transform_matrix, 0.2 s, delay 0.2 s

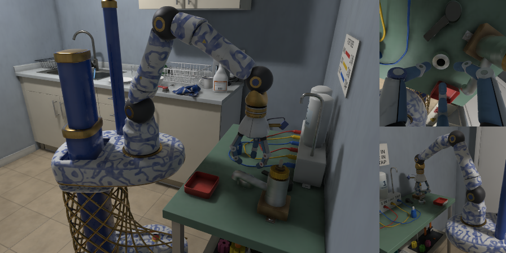R 443 -225 94, 1 0 -100, -44 -90 0, 52, tips 0 -35 146, 29 16 145, -29 17 145. Base. Camera 259 -934 501, -1 92 -39, 100 1 1
matrix: 0.899 -0.437 0.006 0.443 -0.437 -0.899 0.000 -0.225 0.005 -0.003 -1.000 0.094; gripper: 0.052; thumb: 0.000 -0.035 0.146; index: 0.029 0.016 0.145; middle: -0.029 0.017 0.145
base: 0.000 0.000 0.000

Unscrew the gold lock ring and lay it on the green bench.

matrix: 0.742 -0.670 -0.001 0.462 -0.670 -0.742 0.003 -0.264 -0.003 -0.002 -1.000 0.172; gripper: 0.064; thumb: 0.000 -0.040 0.147; index: 0.034 0.020 0.147; middle: -0.035 0.020 0.147
